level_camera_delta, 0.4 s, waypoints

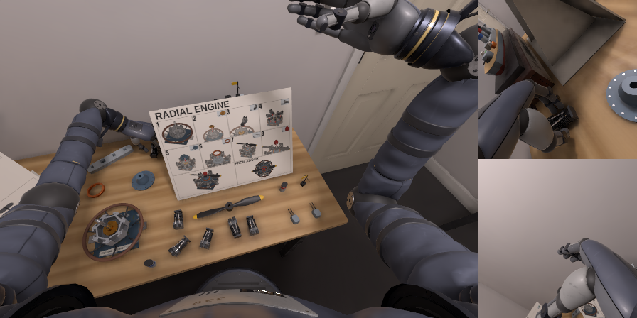R 98 95 331, -99 -5 -11, -11 -5 99, 96, tips 15 -12 123, 21 106 124, 4 106 125, -13 107 122, -28 104 102. L -334 597 472, 0 100 5, -100 0 -9, 33, tips 15 -23 124, 23 -71 126, 7 -71 125, -10 -40 66, -21 -39 60. Base. Head 0 54. Camera 626, 0 81 58, 100 0 0

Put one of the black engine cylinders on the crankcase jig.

R500500500 L500510500499499500501t500500500i500498500m499499500r500500499l500500499 E501500
